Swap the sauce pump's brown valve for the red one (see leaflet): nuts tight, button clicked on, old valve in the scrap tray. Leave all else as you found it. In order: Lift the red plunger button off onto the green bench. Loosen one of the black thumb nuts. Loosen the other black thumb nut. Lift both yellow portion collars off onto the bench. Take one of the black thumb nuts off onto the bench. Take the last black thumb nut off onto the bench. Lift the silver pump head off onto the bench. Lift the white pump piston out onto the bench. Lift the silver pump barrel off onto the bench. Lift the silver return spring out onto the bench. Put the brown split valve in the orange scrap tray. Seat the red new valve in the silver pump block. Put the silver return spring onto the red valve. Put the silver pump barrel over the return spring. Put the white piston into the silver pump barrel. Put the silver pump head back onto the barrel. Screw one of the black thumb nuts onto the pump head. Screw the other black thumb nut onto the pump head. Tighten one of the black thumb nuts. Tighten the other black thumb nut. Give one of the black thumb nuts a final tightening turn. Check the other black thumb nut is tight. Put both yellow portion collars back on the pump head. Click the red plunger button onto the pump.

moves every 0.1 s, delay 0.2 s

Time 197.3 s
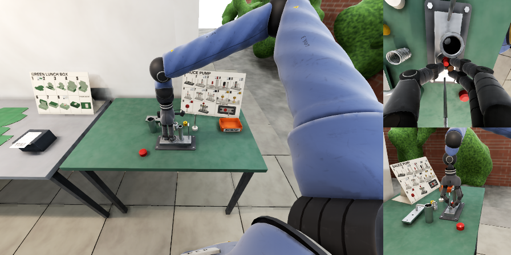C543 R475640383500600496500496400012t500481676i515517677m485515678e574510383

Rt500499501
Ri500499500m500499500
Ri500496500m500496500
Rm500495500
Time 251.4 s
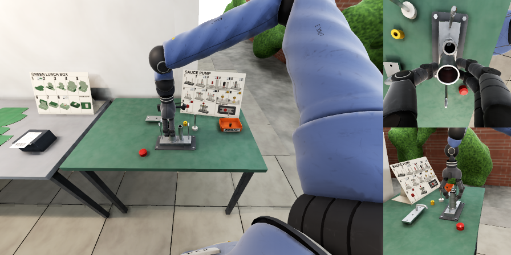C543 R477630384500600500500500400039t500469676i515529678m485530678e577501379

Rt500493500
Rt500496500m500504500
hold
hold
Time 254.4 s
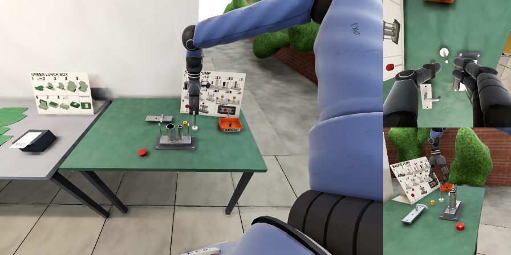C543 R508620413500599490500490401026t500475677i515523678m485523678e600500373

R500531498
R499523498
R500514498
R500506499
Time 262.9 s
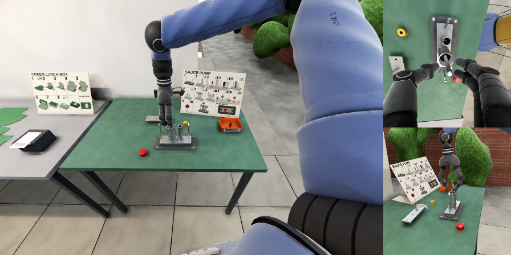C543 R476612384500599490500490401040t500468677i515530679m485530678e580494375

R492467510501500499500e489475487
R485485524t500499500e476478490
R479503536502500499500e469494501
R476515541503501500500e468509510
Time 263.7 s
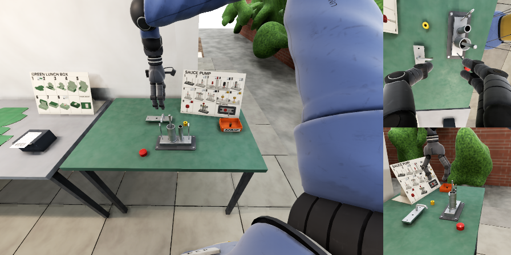C543 R464599404500600493499493400066t500455677i515544678m485543678e564483371

R479531535
R480533534504500500500
R481536531
R485541525503500501500e475530511
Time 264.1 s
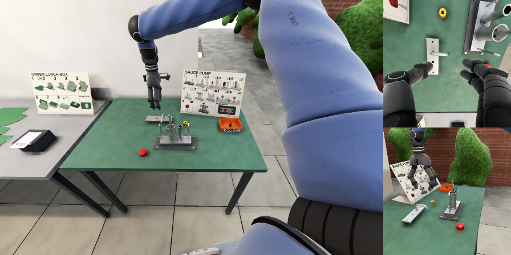C543 R455612421500600496499496400066t500455677i515544678m485543678e550494377

R490545518503500501500
R495545509
R498541501
R500527498
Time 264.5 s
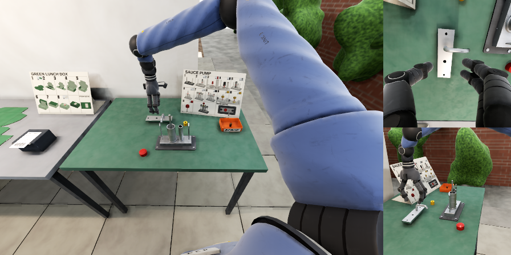C543 R449630433500600499499499400066t500455677i515544678m485543678e539506381

R500510498
hold
hold
hold
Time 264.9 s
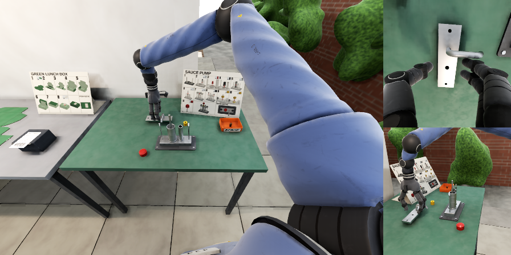C543 R448642434500600500499500400066t500455677i515544678m485543678e538513383

hold
R499504499
R499510499500501500500
R499514499e497517505
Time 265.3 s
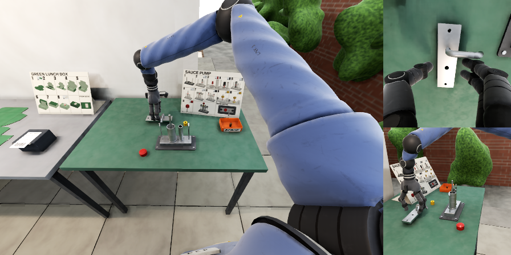C543 R448642434500600500499500400066t500455677i515544678m485543678e538514384

R499514499e500523507
R500510498e501519506
R500504499e499510503
hold
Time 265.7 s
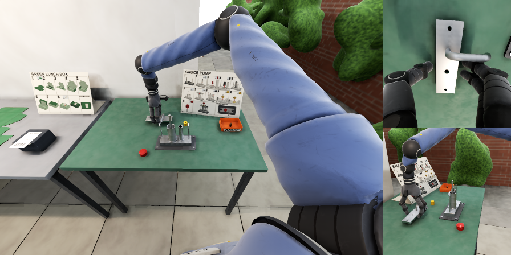C543 R448649434500600500498500400066t500455677i515544678m485543678e538520385

hold
R500499499
hold
hold
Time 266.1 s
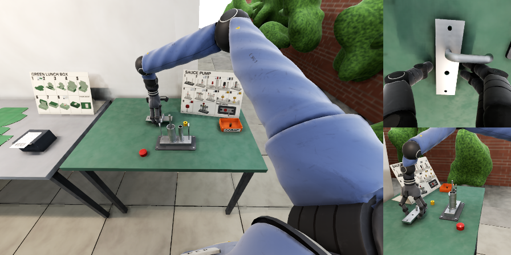C543 R448650434500600500498500400066t500455677i515544678m485543678e539522386

hold
Rt500509500i500491500m500492500
Rt500503499i500497499m500498500
Rt500515497i500488498m500488499
Rt500505500i500495500m500495500
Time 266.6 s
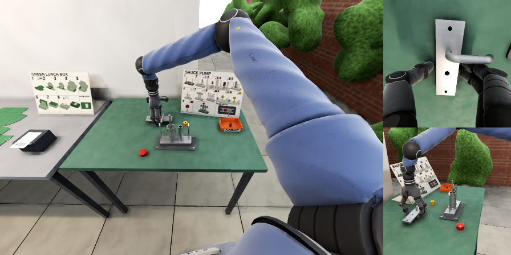C543 R448650434500600500498500400058t500459677i515540679m485540678e539522386

Rm500496500
Rt500508499i500494499m500494499
Rt500523493i500483495m500483496
Rt500535486i500473491m500473492
R499494498t500533487i500474492m500474492
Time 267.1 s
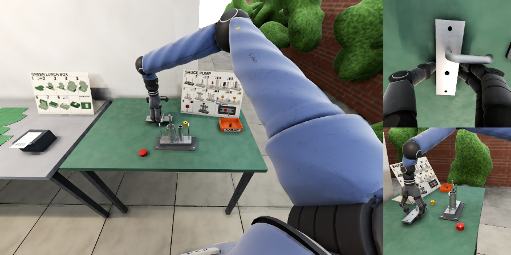C543 R448650434500600500498500400048t500465676i515535678m485535678e539522386

R499486498i500474492
R502472495t500530489i500475493m500475493
R505459490t500529489i500476493m500476493
R508452484t500528490m500477494
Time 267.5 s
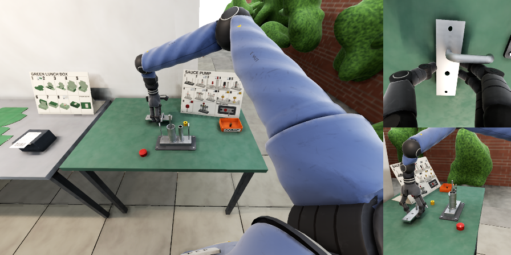C543 R448647433500600500498500400046t500467676i515534678m485535678e539520385

R512452479500500499500i500477494e515472491
R515456476e517473491
R516459473t500527491m500478494e520475491
R518461471499500499500
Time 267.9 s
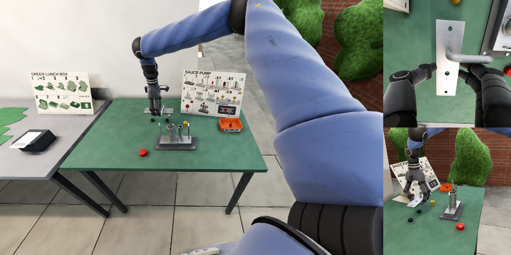C543 R453627426500600501498501400046t500466676i515535678m485535678e547508383

R519462468
R520465467498500498500
R521466465t500526492i500479494m500479495e522479488
R521469464e520468481
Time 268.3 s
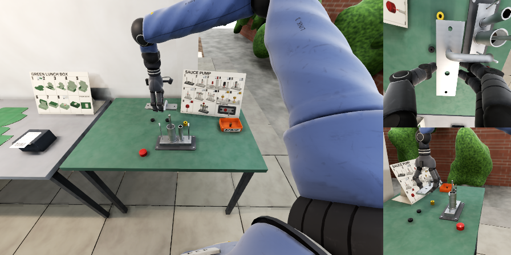C543 R461611414500600501498501400046t500466676i515534678m485535678e559497378

R522471463499499499500t500525492e521469480
R523475462m500480495e524481485
R524481461498500498500e526489489
R521493465t500523492i500481495m500481495e521496494
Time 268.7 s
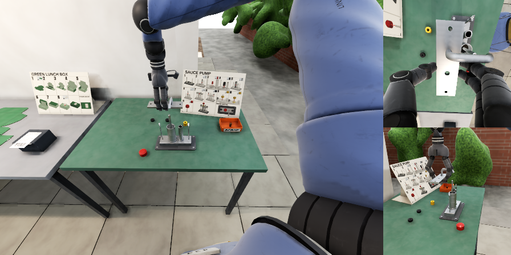C543 R471598398501600501499501400046t500466676i515534678m485535678e571484371

R515507474e515505501
R509513483t500523493m500482496e508509504
R504509492e503507504
R500502497e500503502
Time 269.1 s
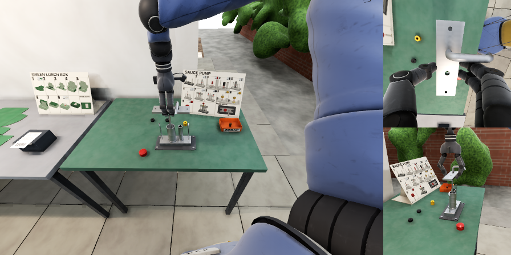C543 R479598385502600500499500400046t500466676i515535678m485535678e581481368

hold
hold
R500498499
Rt500522493i500482495
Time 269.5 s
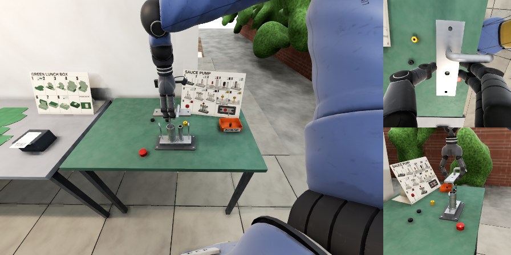C543 R480600384503600499499499400046t500466676i515535678m485535678e581483368

hold
hold
R499497498
hold
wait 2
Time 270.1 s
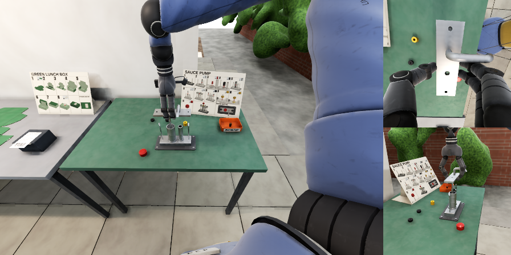C543 R480600384503600499499499400046t500466676i515535678m485535678e581483368

R499500498
R499502498
R499503499
R499503499
R499503498
